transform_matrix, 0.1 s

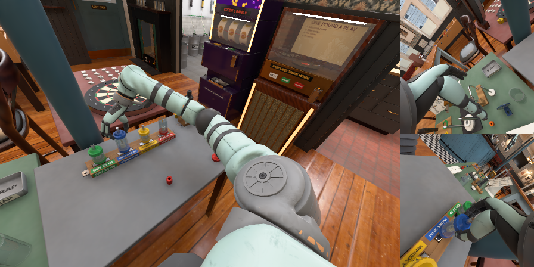R 567 -229 120, 0 -1 -100, 11 99 -1, 34, tips 12 16 104, 18 62 105, 4 63 105. L 516 205 284, 0 0 -100, -100 0 0, 81, tips 13 10 103, 18 -89 104, 3 -90 105. Base. Head -52 37. Camera 120 -69 514, 40 -63 -67, -78 -61 11
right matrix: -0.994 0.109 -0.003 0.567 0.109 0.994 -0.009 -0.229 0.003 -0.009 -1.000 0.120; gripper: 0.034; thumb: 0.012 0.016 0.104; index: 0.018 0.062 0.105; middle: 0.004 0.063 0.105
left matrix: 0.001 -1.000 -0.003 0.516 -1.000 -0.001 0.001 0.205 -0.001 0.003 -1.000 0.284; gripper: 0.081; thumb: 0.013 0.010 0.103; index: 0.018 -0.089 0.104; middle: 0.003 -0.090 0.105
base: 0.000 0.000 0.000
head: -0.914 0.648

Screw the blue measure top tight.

right matrix: -0.918 0.397 -0.007 0.568 0.397 0.918 -0.007 -0.229 0.003 -0.009 -1.000 0.120; gripper: 0.019; thumb: 0.014 0.036 0.100; index: 0.018 0.049 0.102; middle: 0.004 0.056 0.104
left matrix: 0.001 -1.000 -0.002 0.516 -1.000 -0.001 0.001 0.205 -0.001 0.002 -1.000 0.284
